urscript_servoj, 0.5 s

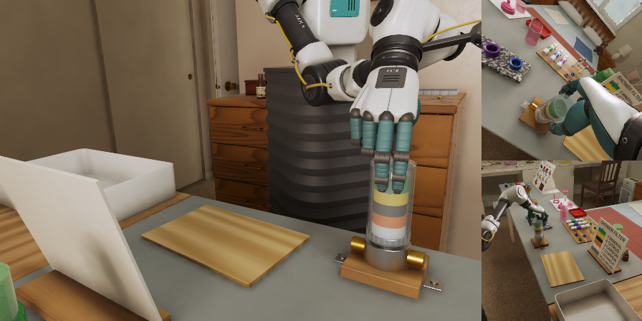R joints 34 -9 77 -34 -84 43, 587 -230 147, -1 0 -100, 72 -70 -1, 65, tips 15 7 125, 23 87 126, 6 87 126, -10 40 65, -22 39 58. Torso joints 406. Camera 964 -538 296, -93 24 -27, 27 96 -5
servoj([0.5862, -0.1615, 1.3415, -0.5947, -1.4629, 0.7520])
rq_move(83)
set_thumb([0.015, 0.007, 0.125])
set_index([0.023, 0.087, 0.126])
set_middle([0.006, 0.087, 0.126])
set_ring([-0.010, 0.040, 0.065])
set_little([-0.022, 0.039, 0.058])
set_torso([0.406])

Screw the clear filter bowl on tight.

servoj([0.5452, 0.0843, 1.5426, 0.2536, -1.4554, -0.2526])
rq_move(87)
set_thumb([0.015, 0.008, 0.125])
set_index([0.023, 0.086, 0.126])
set_middle([0.007, 0.086, 0.126])
set_little([-0.022, 0.039, 0.060])
